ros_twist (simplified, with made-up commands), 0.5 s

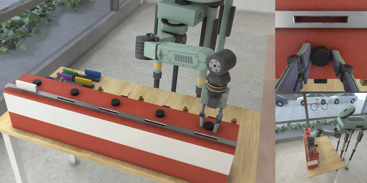R 673 389 982, 0 0 -100, 22 -98 0, 36. Base. Camera 1514 627 1679, -69 -45 -56, -55 83 2

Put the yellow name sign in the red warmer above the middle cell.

twist: {linear: {x: 0.000, y: -0.001, z: 0.019}, angular: {x: 0.00, y: 0.00, z: 0.00}}
gripper: {position: 0.045}
cmd_vel: {linear: {x: 0.000, y: 0.000}, angular: {z: 0.000}}
